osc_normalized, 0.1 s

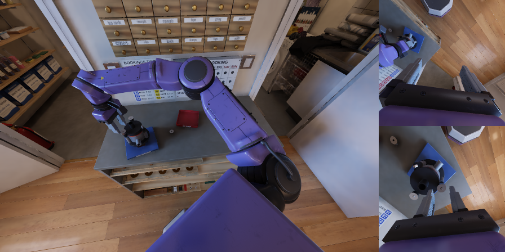R 579 -39 196, 0 0 -100, -58 81 0, 38. L 540 171 484, 0 0 -100, 0 100 0, 94. Base. Head -40 50. Camera 109 -50 630, 49 -41 -77, -64 -77 0

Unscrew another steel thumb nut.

[0.000, 0.001, -0.050, 0.000, 0.000, 0.000, 0.19, 0.000, 0.000, 0.000, 0.000, 0.000, 0.000, -1.00, 0.000, 0.000, 0.000, 0.000, 0.000]
